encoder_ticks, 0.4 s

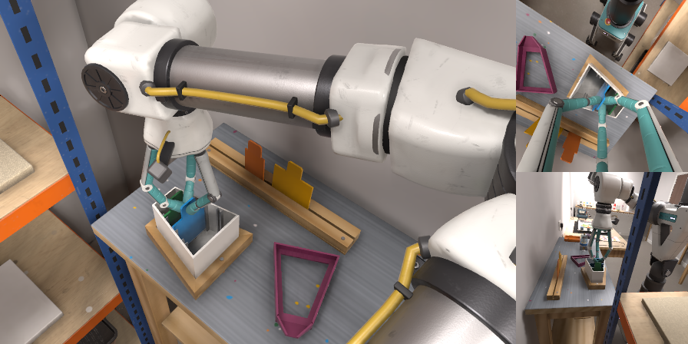R joints 119 18 -99 122 109 -77 12, 430 68 959, -1 1 -100, 4 100 1, 0, tips 0 -7 198, 3 3 198, -5 3 198. Torso joints 285. Camera 154 -228 1503, 55 35 -76, 58 -82 4
3402,2258,920,3436,3291,1176,2183,0,0,-7,198,3,3,198,-5,3,198,285

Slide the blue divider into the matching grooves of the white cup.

3395,2258,914,3439,3280,1180,2186,0,0,-8,198,3,3,199,-5,3,198,285
